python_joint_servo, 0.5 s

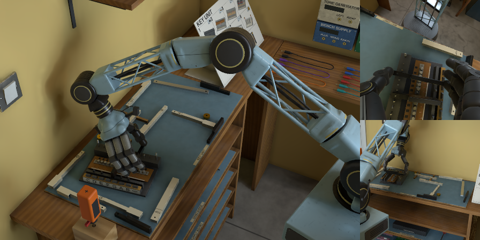R joints -8 56 29 65 -15 97 -89, 695 285 97, -54 -17 -83, -51 84 16, 121, tips 0 -76 175, 30 68 179, 0 68 178, -30 71 178. Torso joints 444. Camera -124 1021 1223, 49 -56 -67, -76 -65 0
arm.servo_j([-0.147, 0.982, 0.498, 1.141, -0.262, 1.692, -1.550])
arm.gripper.move(0.121)
arm.move_thumb(0.000, -0.076, 0.175)
arm.move_index(0.030, 0.068, 0.179)
arm.move_middle(0.000, 0.068, 0.178)
arm.move_ring(-0.030, 0.071, 0.178)
torso.move(0.444)

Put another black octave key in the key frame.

arm.servo_j([-0.158, 0.997, 0.501, 1.125, -0.265, 1.709, -1.563])
arm.gripper.move(0.106)
arm.move_thumb(0.000, -0.071, 0.177)
arm.move_middle(0.000, 0.067, 0.178)
arm.move_ring(-0.030, 0.064, 0.179)
